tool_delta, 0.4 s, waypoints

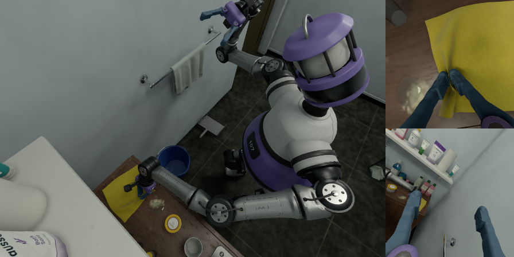R 76 384 632, -73 7 -68, -64 -42 64, 100. L -236 905 163, -30 88 -36, -77 0 64, 2. Camera 1722, 0 86 50, 100 0 0

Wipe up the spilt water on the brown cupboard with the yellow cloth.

R500500500 L510438510500500500503
